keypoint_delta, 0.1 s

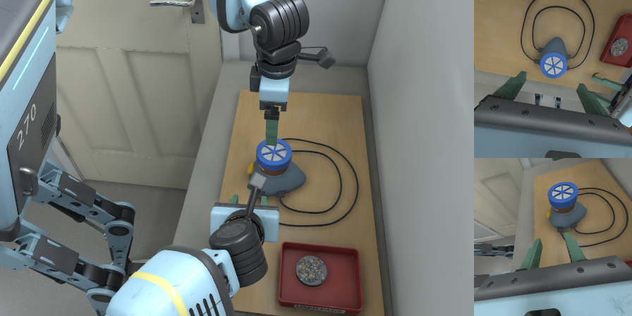R -2 619 395, 8 61 79, 99 0 -10, 45. L 51 527 527, 0 100 0, -15 0 -99, 100. Base. Camera 1552, -3 77 63, 100 4 0

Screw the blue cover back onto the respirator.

R498492496498499499498500500 L501491500499501500499501500 B500500500
